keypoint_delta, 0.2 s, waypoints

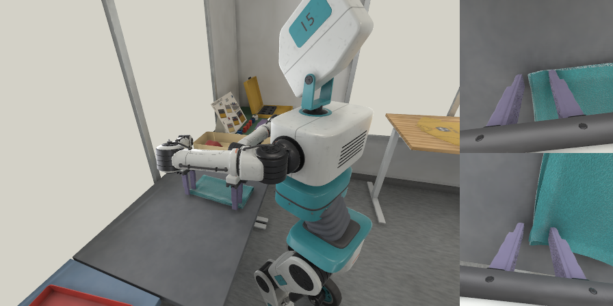R -7 650 722, -5 99 -10, 40 11 91, 42. L -239 651 843, -4 100 -8, 44 9 90, 42. Base. Camera 676, -3 47 88, 100 6 0

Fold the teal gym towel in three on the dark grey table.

R503501509503499504491500478 L502501504492499485505501510 B500500500
